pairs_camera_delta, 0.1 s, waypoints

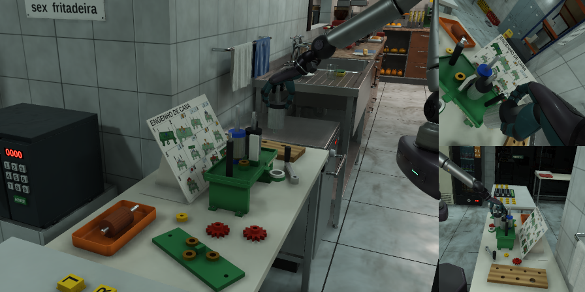R 197 -144 1412, -8 86 50, -98 -17 14, 48, tips 16 15 124, 24 77 125, 7 79 125, -10 43 56, -22 42 51. Base. Camera 1380, 1 -94 -34

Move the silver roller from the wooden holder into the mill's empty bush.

position x=-15 y=-7 z=-76 rotation rx=+0.0 ry=-3.3 rz=-1.3 grip=-14 thumb thumb_x=+3 thumb_y=+34 thumb_z=-9 index index_x=-2 index_y=-16 index_z=-3 middle middle_x=+0 middle_y=-18 middle_z=-5 ring ring_x=+0 ring_y=+0 ring_z=+0 little little_x=+0 little_y=+0 little_z=+0 | base forward=+0 left=+0 turn_left=+0.0
